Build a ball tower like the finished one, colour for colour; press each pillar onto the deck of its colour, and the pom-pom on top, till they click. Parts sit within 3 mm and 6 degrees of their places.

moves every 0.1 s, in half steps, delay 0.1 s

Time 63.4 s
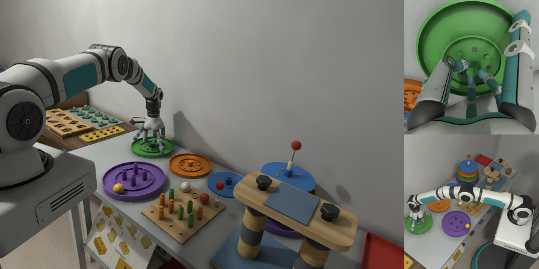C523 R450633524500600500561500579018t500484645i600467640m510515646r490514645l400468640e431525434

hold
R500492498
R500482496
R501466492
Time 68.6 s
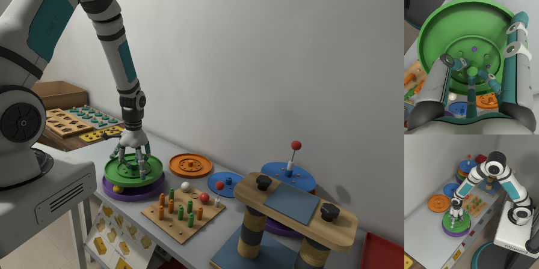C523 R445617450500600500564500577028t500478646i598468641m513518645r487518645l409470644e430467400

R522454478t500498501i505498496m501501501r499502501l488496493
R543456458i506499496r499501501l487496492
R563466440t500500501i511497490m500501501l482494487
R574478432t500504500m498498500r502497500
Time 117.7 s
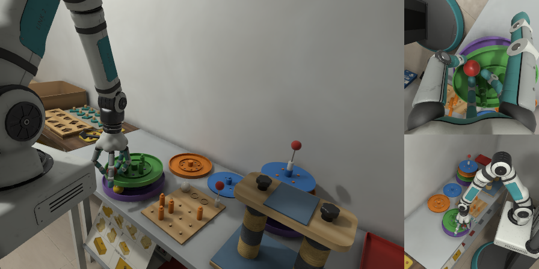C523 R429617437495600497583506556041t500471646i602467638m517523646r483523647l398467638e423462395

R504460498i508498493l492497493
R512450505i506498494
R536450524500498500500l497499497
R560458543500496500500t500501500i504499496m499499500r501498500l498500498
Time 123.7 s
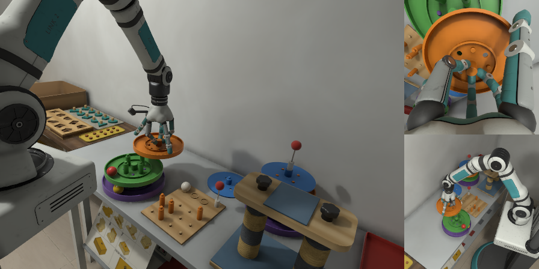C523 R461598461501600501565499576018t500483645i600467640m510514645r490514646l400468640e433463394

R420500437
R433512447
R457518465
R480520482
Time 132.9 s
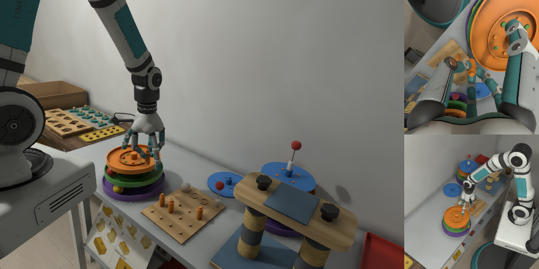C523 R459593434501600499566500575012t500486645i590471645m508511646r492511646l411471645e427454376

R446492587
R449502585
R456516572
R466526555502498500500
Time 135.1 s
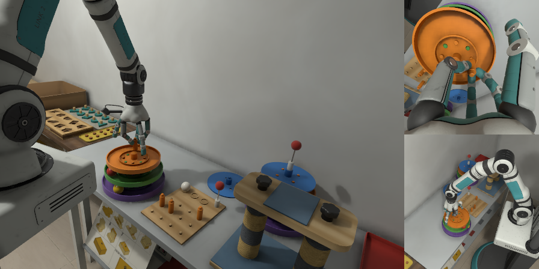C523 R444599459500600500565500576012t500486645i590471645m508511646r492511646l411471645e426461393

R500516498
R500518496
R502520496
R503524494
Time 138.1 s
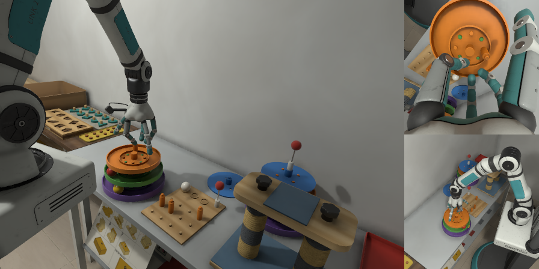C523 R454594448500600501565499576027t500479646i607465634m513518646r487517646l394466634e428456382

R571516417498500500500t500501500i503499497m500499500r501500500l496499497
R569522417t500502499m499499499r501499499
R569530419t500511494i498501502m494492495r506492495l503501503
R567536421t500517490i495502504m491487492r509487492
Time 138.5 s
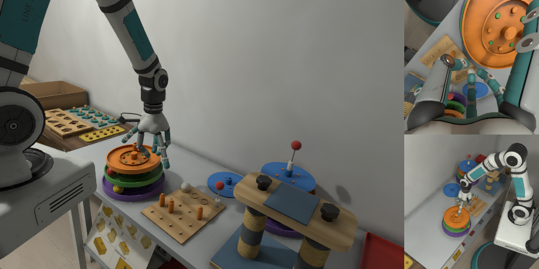C523 R469597430500600500565500576021t500482645i612463630m511515645r489515645l387464629e434456377

R564546424t500510495i497501503m495492496r506492496l502501502
R560554430t500494504i501500499m502503503r498504503l499499499
R548562443t500485509i504499496m506510506r494511506l497499497
R535564457t500486507m505510505r494510505
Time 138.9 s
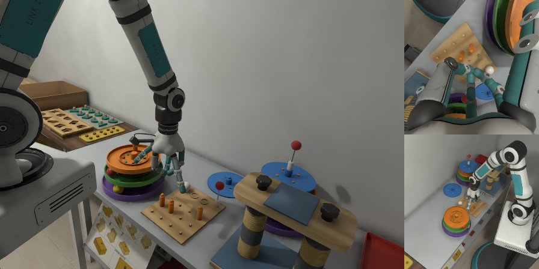C523 R482608415499600500565500576007t500489641i609464632m508509643r493509643l390464631e446460378

R519552476i503499498
R507534491l497499497
R500514498l497499497
hold
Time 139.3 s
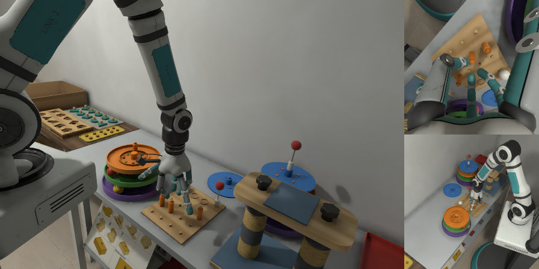C523 R486618411500600500565500576027t500478647i613463629m512517646r488517646l389464631e452464381

hold
hold
hold
R500500498
R500504498
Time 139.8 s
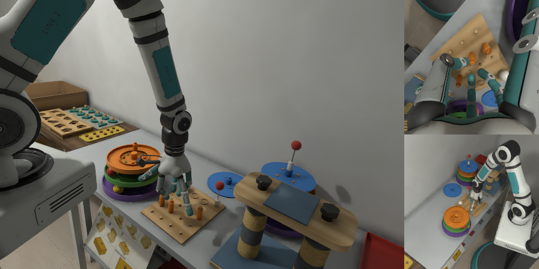C523 R486618411500600500565500576027t500478647i613463629m512517646r487517646l388464630e452464381

R500522498
R498538500
R498540500
R500532500t500502500m500499500r501499500l499500499
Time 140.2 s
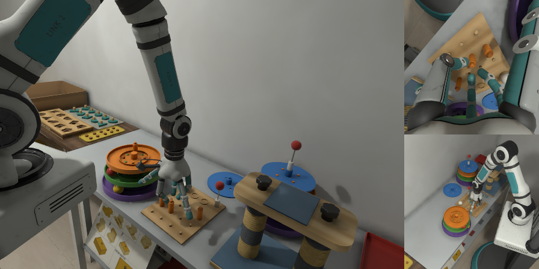C523 R486623411500600500565500576027t500478647i613463629m512517646r487517646l388464630e455467384

R500520498t500505500m498496500r503496500
R498510496t500505500
R498504498t500505500m497496500r503496500l498499498
Rt500501500m499499500r501499500
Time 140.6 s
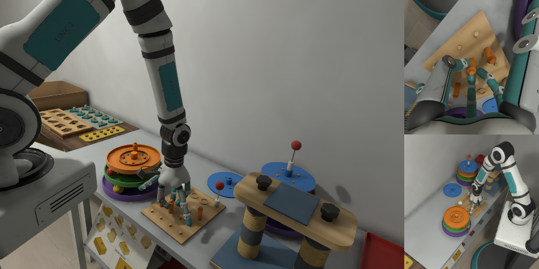C523 R486628411500600500565500576019t500483647i613463629m511514647r490514647l389464631e458471387

Rt500508495i499500501m495494496r505494496l499499499
R500498498t500517490i496501504m491488491r509487491l503501502
Rt500522485i493502506m488483487r512483487l506502505
Rt500524483i493502506m486481485r513481485l506502505
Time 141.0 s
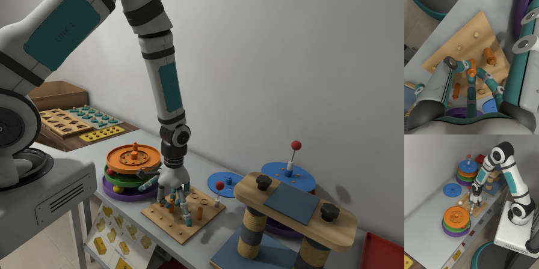C523 R486628411500600500565500576013t500486645i611464631m509512645r492512646l391464632e458471387

Ri494502505r514481485l506502505
Rt500519488i494502505m489485489r511485489l506502505
Rt500516490i494502505m490486491r509487491l506502504
Rl506502504
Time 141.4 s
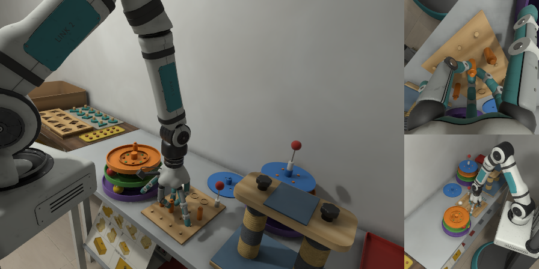C523 R486628411500600500565500576012t500487645i603466638m509512645r492511645l398467638e458471387

hold
R498498498r509488491l505502503
Rt500516490m491487490
hold
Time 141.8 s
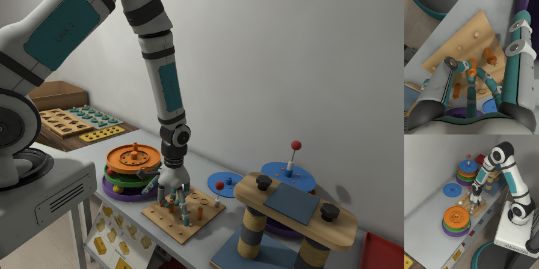C523 R485628411500600500565500576012t500486645i600467640m509512646r492511646l404469642e458470387

R498500498t500515491m491487491r509489492l503501502
hold
R498494498
R500486498
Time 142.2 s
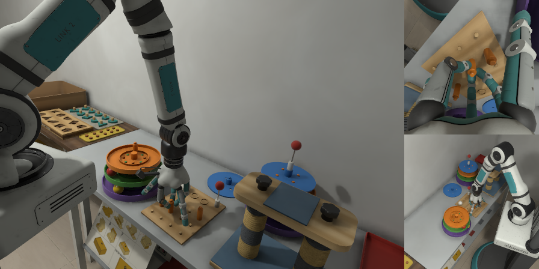C523 R485628411500600500565500576013t500486645i599467640m509512646r492511646l407470644e458470387

R498470500l499500499
R498450500
R493430507m491488491l500500499
R486416517l502500501
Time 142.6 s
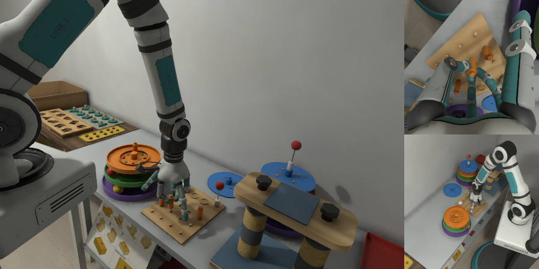C523 R485620411500600500565500576013t500486645i599467640m509512646r492511645l407470644e451464382

R475412529500498500500t500516490m491487490r509488491l503501501
R465418543t500518488m489485489r510486490l503501501
R456430554500498502500t500520486m488483487r512485488
R451442563500496502500t500522485m487482486r513484487
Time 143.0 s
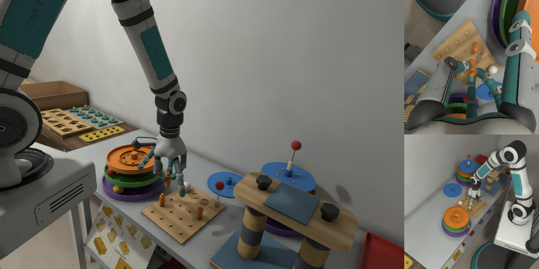C523 R479602419501600500564500577012t500486645i599467640m509512645r492511645l410471645e438456375

R446456569
R444468574502498500500m487482485r513483486
R440478576502498500500
R439488578500496502500
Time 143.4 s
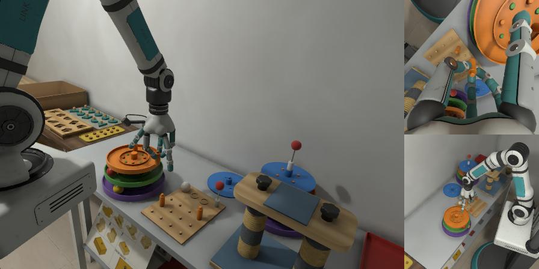C523 R467594435501600500563500578012t500487645i599467640m509512645r492511645l411471645e431455378

R444504570
R453518559
R467524541
R484524518t500520486m488483487r511484488l501500501
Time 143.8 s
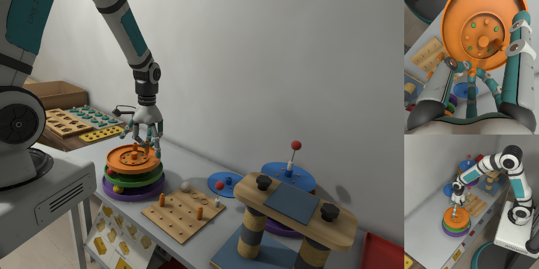C523 R456596450500600499561501579012t500487645i599467640m509512645r492511645l411471645e429459387

R496516504t500518489i499501501m489485489r510486490
R500506498t500515491m491487491r509488492
R500500498502500500500r509488491
Ri500500499
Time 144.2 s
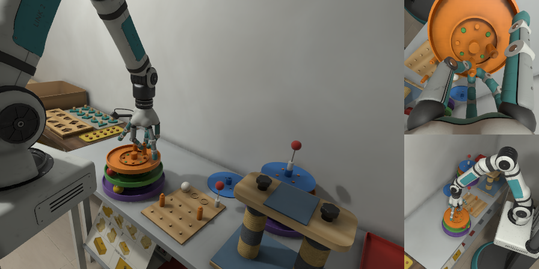C523 R454599451500600500561501579012t500486645i599468641m509512645r492511646l411471646e430460389

hold
Rr509489492
Rl499500499
Rt500515491
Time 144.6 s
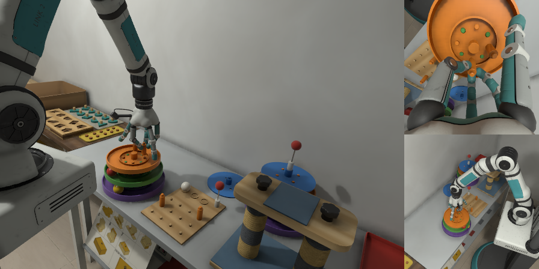C523 R454599451500600500561500579012t500486645i595470643m509512645r492511645l412471645e430460389

Rm491488491r508489492
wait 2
R502498496
hold
R502498498
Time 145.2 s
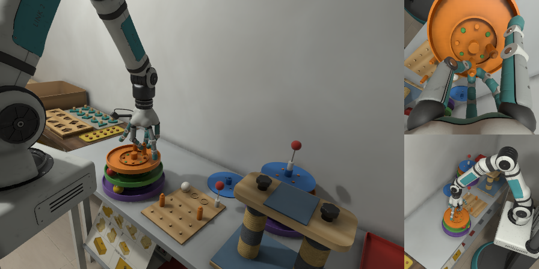C523 R455599451500600500561500579012t500486645i595470643m509512645r492511645l411471645e430460388

hold
hold
R502506496
R503514494
R502516496
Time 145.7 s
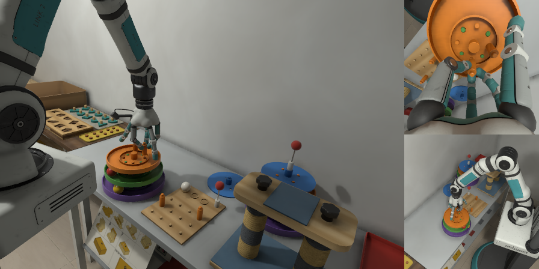C523 R455600451500600500561500579012t500486645i595470643m509512645r492511645l411471645e430460389

R502516498
R500518498
R498522496
R498524496t500516490m491487491r509489492
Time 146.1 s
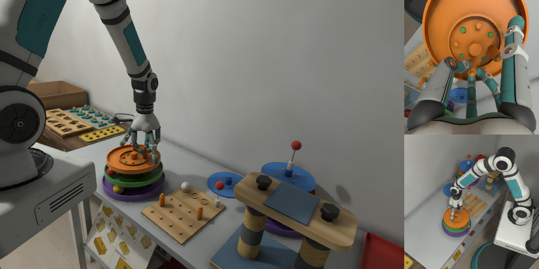C523 R455603451500600500561500579012t500486645i595470643m509512645r492511645l411471645e431461392

R498530496t500520487m489485489r510486489
R498528496t500523483m487482486r513483486
R498526496t500526481m486480484r514481484
R498516496
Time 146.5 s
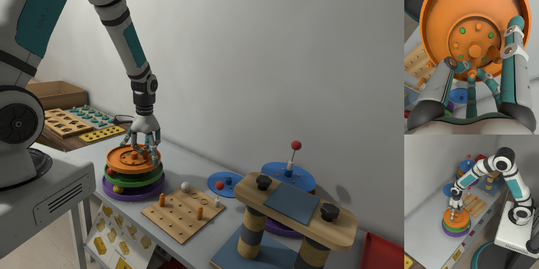C523 R455604451500600501561499579011t500487644i595470643m508512644r492511644l411471645e432462392

R500506496
R500498498
R500490498
R500490498
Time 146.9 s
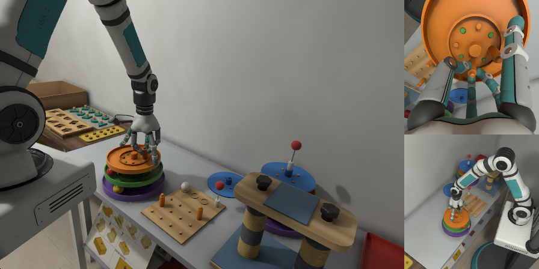C523 R455604451500600500561500579012t500487644i595470643m509512645r492511644l411471645e431462391

R500492496t500522486i504498497m488483488r512484488l501500501
Rt500518488m489486490r510486490
Ri505498497
hold
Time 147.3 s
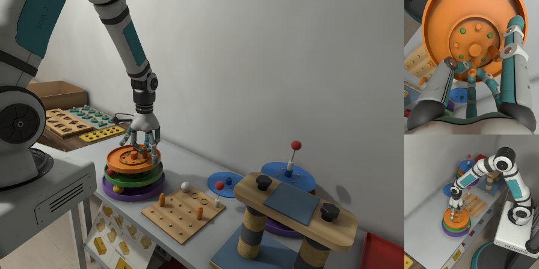C523 R455603451500600500561500579012t500487645i594469644m509512645r492511645l411471645e431461391

hold
R502500498t500510494i501500500m494492495r505493495
R502504498t500501500i497501502m500499500r500499500
Rt500499500m500501500r500501500
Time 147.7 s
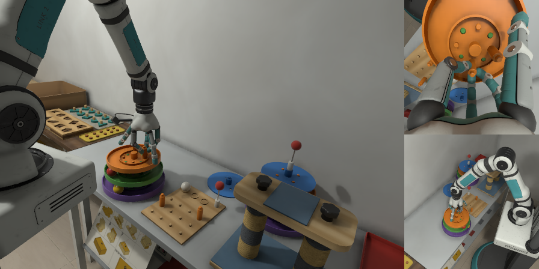C523 R455603451500600500561500579013t500486645i597468642m509512645r492511645l412471646e431461391

Rm500501500
Rt500500499m500501499r500501499
Rt500499499i501500500m501501499r499501499l498499499
R500490498t500495500i503499498m503504500r497504500l495499498
R502480496t500495500
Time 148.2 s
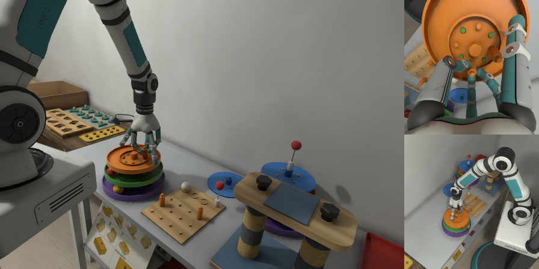C523 R455603451500600500561500579017t500484645i595469643m510514645r491513645l411471646e431461391

R507466491i507498495l491497495
R518458482t500498501i512496491m501501501r498502501l489496493
R542462464t500498501i509497493m501501501r499502501l488496492
R564476447t500500501i513496489m500500501r500501501l485495488
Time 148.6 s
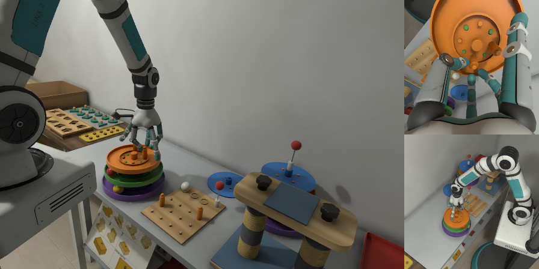C523 R458596449500600500561500579027t500478646i602467639m513518646r488517646l400467639e430458384

R575490436t500499500r499501500
R580498434t500508497i507498493m496494497r504495498l496499496
R580508432t500501500i506498495m499499500r500499500l497499498
R580514432t500502499m498497499r501498499l499500499
